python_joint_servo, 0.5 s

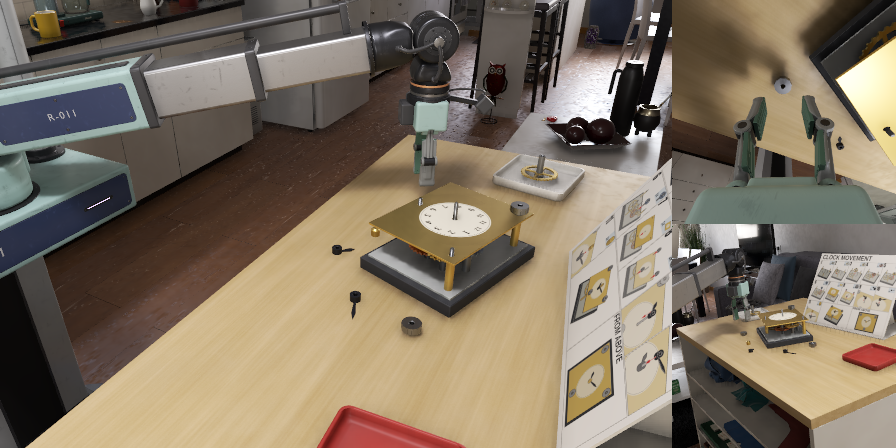R joints -33 99 149 149 0 -99 0, 679 407 79, 0 0 -100, 55 -84 0, 42. Torso joints 558. Base. Camera 996 -444 489, -44 75 -50, 87 50 -1
arm.servo_j([-0.576, 1.729, 0.149, 0.149, -0.004, -1.729, -0.002])
arm.gripper.move(0.042)
torso.move(0.558)
base.move(0.000, 0.000, 0.000)

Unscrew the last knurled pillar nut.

arm.servo_j([-0.524, 1.767, 0.167, 0.167, -0.004, -1.769, 0.722])
